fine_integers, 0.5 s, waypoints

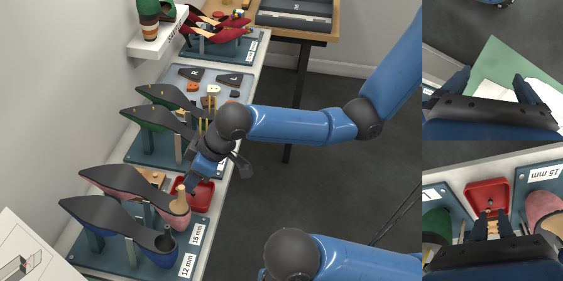R 632 -182 47, 40 -16 -90, 36 93 0, 26. L 529 184 52, 0 0 -100, 0 100 0, 94. Camera 690 477 761, -12 -74 -66, -99 15 1
63233,-18249,4664,4994,26605,-1153,2570,52894,18380,5229,0,31414,0,9400

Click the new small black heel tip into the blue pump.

71149,-20953,5568,2988,26918,-704,2570,52910,18383,5215,0,31416,1,9400
